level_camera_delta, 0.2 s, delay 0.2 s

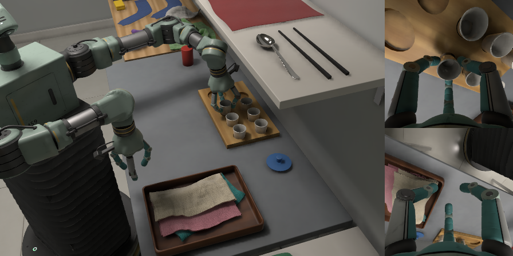R -222 785 749, 0 100 0, -17 0 99, 50, tips 0 -33 147, 29 16 146, -29 17 146. L 74 842 1113, 15 99 4, 95 -14 -27, 39, tips 0 27 147, 24 -14 147, -24 -14 146. Base. Camera 899, -4 65 76, 100 6 0

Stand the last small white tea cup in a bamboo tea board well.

R500500500500500500501t500500500i500500500m500500500 L500513500500500500485t500495497i492505497m509505497 B500500500
